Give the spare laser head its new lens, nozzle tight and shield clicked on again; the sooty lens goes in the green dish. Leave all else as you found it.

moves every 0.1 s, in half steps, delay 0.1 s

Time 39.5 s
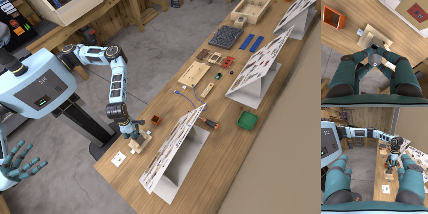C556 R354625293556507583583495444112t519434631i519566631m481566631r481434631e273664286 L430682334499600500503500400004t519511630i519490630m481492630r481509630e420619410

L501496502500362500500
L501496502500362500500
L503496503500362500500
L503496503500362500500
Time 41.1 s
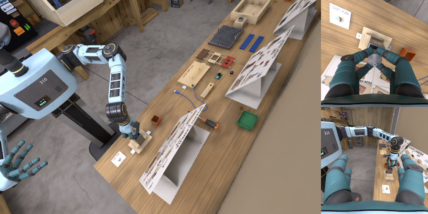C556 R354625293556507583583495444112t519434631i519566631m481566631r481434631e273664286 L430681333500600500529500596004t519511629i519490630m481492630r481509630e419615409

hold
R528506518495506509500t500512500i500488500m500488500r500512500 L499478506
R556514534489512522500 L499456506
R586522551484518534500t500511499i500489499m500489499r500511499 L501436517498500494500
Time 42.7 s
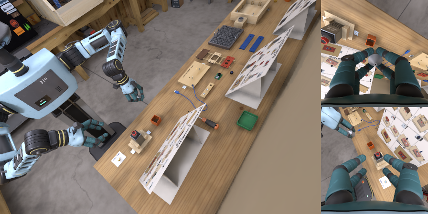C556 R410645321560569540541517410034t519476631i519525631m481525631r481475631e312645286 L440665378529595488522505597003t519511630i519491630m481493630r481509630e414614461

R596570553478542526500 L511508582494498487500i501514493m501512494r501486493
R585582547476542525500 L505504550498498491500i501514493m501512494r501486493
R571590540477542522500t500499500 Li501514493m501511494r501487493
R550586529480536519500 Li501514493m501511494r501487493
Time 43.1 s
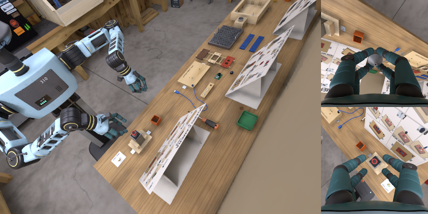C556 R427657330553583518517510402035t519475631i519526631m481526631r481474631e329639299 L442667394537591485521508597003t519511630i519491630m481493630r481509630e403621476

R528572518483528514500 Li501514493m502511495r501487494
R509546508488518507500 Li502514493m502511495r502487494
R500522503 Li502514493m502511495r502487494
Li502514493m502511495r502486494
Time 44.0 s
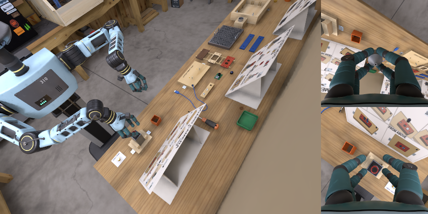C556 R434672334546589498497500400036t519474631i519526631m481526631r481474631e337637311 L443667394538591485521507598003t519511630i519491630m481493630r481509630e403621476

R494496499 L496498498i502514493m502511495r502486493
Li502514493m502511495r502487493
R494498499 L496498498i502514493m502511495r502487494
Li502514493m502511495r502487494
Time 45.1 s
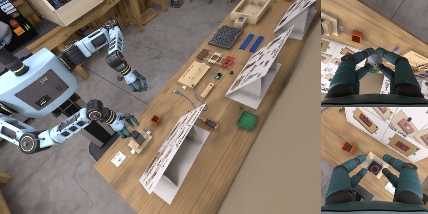C556 R434673334546589498497500400036t519474631i519526631m481526631r481474631e337638311 L442667394538591485521507598003t519511630i519491630m481493630r481509630e403621476

R496534498 Li502514493m502511495r502487494
Li502514493m502511495r502487494
R496508501 Li502514493m502511495r502487494
Li502514493m502511495r502487494
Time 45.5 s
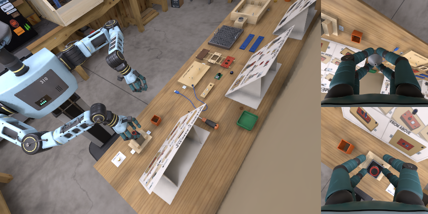C556 R434679334546589498496500400036t519474631i519526631m481526631r481474631e336641311 L442667394538591485521507598003t519511630i519491630m481493630r481509630e403621476

Li502514493m502511495r502487494
Li502514493m502511495r502487494
Li502514493m502511495r502487494
Li502514494m502511495r502487494
R497500500 Li502514494m502511495r502487494
Li502514493m502511495r502487494
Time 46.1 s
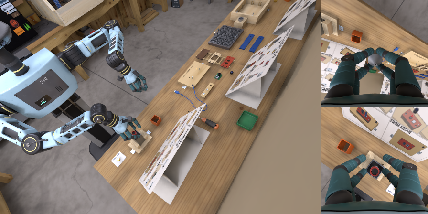C556 R434679334546589498496500400036t519474631i519526631m481526631r481474631e336641311 L442667394538591485521507598003t519511630i519491630m481493630r481509630e403621476

Li502514493m502511495r502487494
Li502514493m502511495r502487494
Li502514493m502511495r502487494
Li502514493m502511495r502487494
Li502514493m502511495r502487494
Rt500505500i500496500m500496500r500504500 Li502514493m502511495r502487494
Li502514493m502511495r502487494
Rt500505500i500496500m500496500r500504500 Li502514493m503511495r502487494
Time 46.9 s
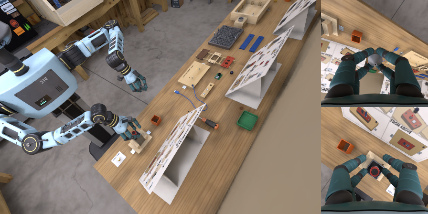C556 R434680334546589498496500400032t519476631i519524631m481524631r481476631e336641311 L442667394538591485521507598003t519511630i519491630m481493630r481509630e403621476

Rt500505500i500496500m500496500r500504500 Li502514493m503511495r502487494
Rt500505500i500496500m500496500r500504500 Li502514493m503511495r503487494
Rt500505500i500496500m500496500r500504500 Li503514493m503511495r503487494
Rt500505500i500496500m500496500r500504500 Li503514493m503511495r503487494
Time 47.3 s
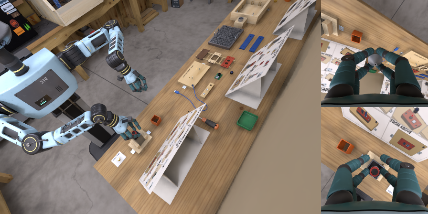C556 R434679334546589498496500400021t519483631i519520631m481520631r481480631e336641311 L442667394538591485521507598003t519511630i519491630m481493630r481509630e403621476

Rt500505500i500496500m500496500r500504500 Li503514493m503511495r503487494
Rt500505500i500496500m500501500r500499500 Li503514493m503511495r503487494
Rt500505500i500496500 Li503514493m503511495r503487494
Rt500505500i500496500 Li503514493m503511495r503487494
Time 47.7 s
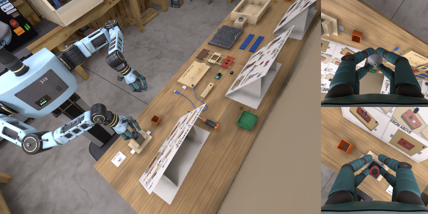C556 R434679334546589498496500400010t519489631i519515631m481519631r481481631e336641311 L442667394538591485521507598003t519511630i519491630m481493630r481509630e403621476

Rt500505500i500496500 Li503514493m503511495r503487494
Rt500505500i500496500 Li503514493m503511495r503487494
Rt500503500i500496500 Li503514493m503511495r503487494
Ri500496500 Li503514493m503511495r503487494
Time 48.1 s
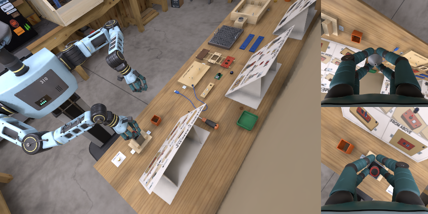C556 R434680334546589498496500400000t519495631i519511631m481520631r481480631e336641311 L442667394538591485521507598003t519511630i519491630m481493630r481509630e403621476

Ri500496500 Li503514493m503511495r503487494
Ri500495500 Li503514493m503511495r503487494
Rt500502500i500498500m500499500r500501500 Li503514493m503511495r503487494
Rt500505498i500494497m500493498r500507498 Li503514493m503511495r503487494
Rt500501499i500496499m500496500r500504500 Li503514493m503511495r503487494
R496490498t500502499i500497499m500499500r500501500 Li503514493m503511495r503487494
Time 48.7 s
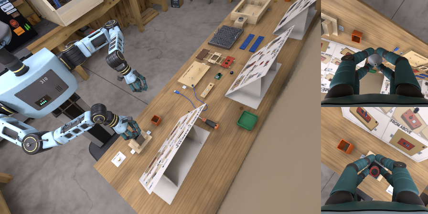C556 R434680334546589498496500400000t519495632i519508632m481519631r481481631e336641311 L442667394538591485521507598003t519511630i519491630m481493630r481509630e403621476

R496476498t500506497i500491496m500493498r500507498 Lt499492497i503514493m503511495r503487494
R490466488502502499500t500511495i500485493m500487495r500513495e499484486 Li503514493m503511495r503487494
R479464471500506500500t500512494i500482491m500484494r500516494e490486472 Li503514493m503511495r503487494
R463470445501510502500i500483491e473494452 Li503514493m503511495r503487494
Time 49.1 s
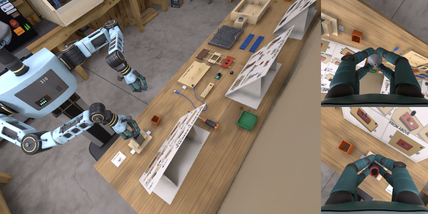C556 R434677333546589498496500400000t519496631i519507631m481517631r481482631e336640311 L442667394538591485521507598003t519511630i519491630m481493630r481509630e403621476

R447478420501514502500 Li503514493m503511495r503487494
R434492401501516502500 Li503514493m503511495r503487494
R431508394501518502500 Li503514493m503511495r503487494
R429520392500518500500 Li503514493m503511495r503487494
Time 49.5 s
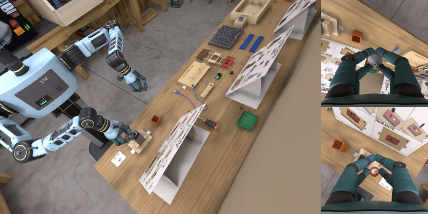C556 R426673322546589495489500401000t519496631i519507631m481517631r481483631e330640301 L442667394538591485521507598003t519511630i519491630m481493630r481509630e403621476

R432534395498518501500 Li503514493m503511495r503487494
R435546398500518503500e430524449 Li503514493m503511495r503487494
R438558403500518503500 Li503514493m503511495r503487494
R442572411501518502500 Li503514493m503511495r503487494
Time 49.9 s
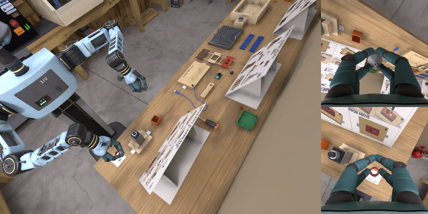C556 R415677304545589491479500402000t519496631i519507631m481517630r481483631e318645290 L442667394538591485521507598003t519511630i519491630m481493630r481509630e403621476

R448586421500518500500 Li503514492m503511495r503487493
R455596436500516500500 Li503514492m503511495r503487493
R465606451499516498500 Li503514493m503511495r503487494
R476604468499516498500e475534508 Li503514493m503511495r503487494
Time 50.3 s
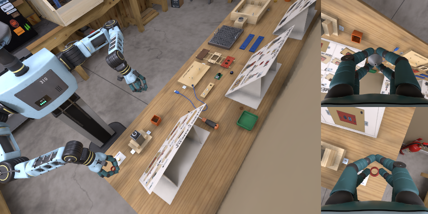C556 R407691290543589486469501405000t519496631i519507631m481517630r481483631e307651286 L442667394538591485521507598003t519511630i519491630m481493630r481509630e403621476

R485590481499514498500 Li503514493m503511495r503487494
R491568492 Li503514493m503511495r503487494
R494546499 Li503514493m503511495r503487494
R496526501 Li503514493m503511495r503487494
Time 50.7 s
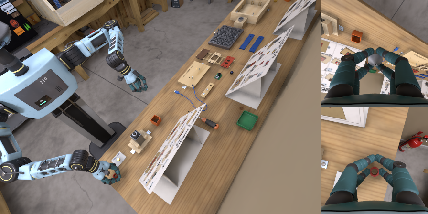C556 R404707285543589483461501408000t519496631i519507631m481517630r481483631e304656287 L442667394538591485521507598003t519511630i519491630m481493630r481509630e403621476

Li503514493m503511495r503487493
R497506500 Li503514493m504511495r503487493
Li503514493m504511495r503487494
Li503514493m504511495r503487494
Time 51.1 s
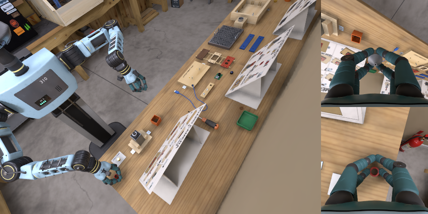C556 R404710285543589482461500408000t519496631i519507631m481517630r481483631e304657288 L442667394538591485521507598003t519511630i519491630m481493630r481509630e403621476

Li503514493m504511495r504487494
R499500498 Li504514493m504511495r504487494
Li504514493m504511495r504487494
Li504514493m504511495r504487494
Lt498492496i504514493m504511495r504487494
R497498500 Li504514493m504511495r504487494
Li504514493m504511495r504487494
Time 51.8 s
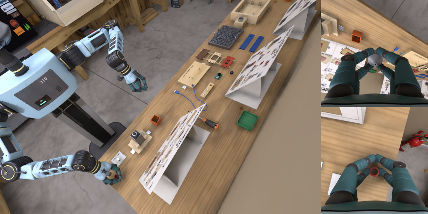C556 R404710285543589482461501408000t519496631i519507631m481517630r481483631e304657288 L442667394538591485521507598003t519511630i519491630m481493630r481509630e403621476

Li504514493m504511495r504487494
Li504514493m504511495r504487494
Li504514493m504511495r504487494
Rt500507496i500487493m500488495r500512495 Li504514493m504511495r504487494
Rt500495499i500500497m500497498r500504498 Li504514493m504511495r504487494
Rt500483500i500514500m500506500r500495500 Li504514493m504511495r504487494
Rt500480501i500518501m500508501r500492501 Li504514493m504511495r504487494
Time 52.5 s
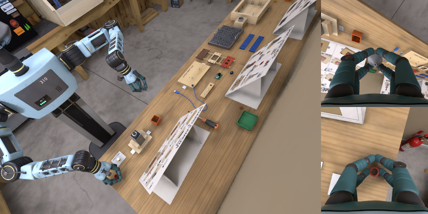C556 R404710285543589482461501408000t519495630i519507630m481517630r481482630e304657288 L442667394538591485521507598003t519511630i519491630m481493630r481509630e403621476

Rm500508501r500492501 Li504514493m504511495r504487494
Rt500493500m500504500r500495500 Li504514493m504511495r504487494
R497500500m500502500r500498500 Li504514493m504511495r504487494
Li504514493m504511495r504487494
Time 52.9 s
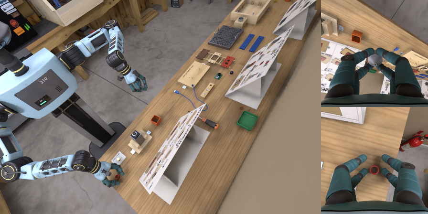C556 R404709285543589482461501408032t519475631i519524631m481525631r481475631e304657288 L442667394538591485521507598003t519511630i519491630m481493630r481509630e403621476

R497486500 Li504514493m504511495r504487494
R498462501500498500500 Li504514493m504511495r504487494
R502428509500492500500 Lt499492497i504514493m504511495r504487494
R508400519500488500500 Li504514493m504511495r504487494
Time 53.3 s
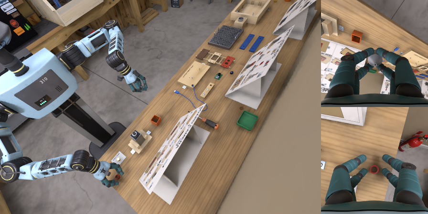C556 R404706285543589483462500408034t519475631i519525631m481525631r481474631e304657288 L442667394538591485521507598003t519511630i519491630m481493630r481509630e403621476

R518384534501484502500 Li504514493m504511495r504487494
R529384551501482502500e546454499 Li504514493m504511495r504487494
R542394569501480502500 Li504514493m504511495r504487494
R549410584500480500500 Li504514493m504511495r504487494
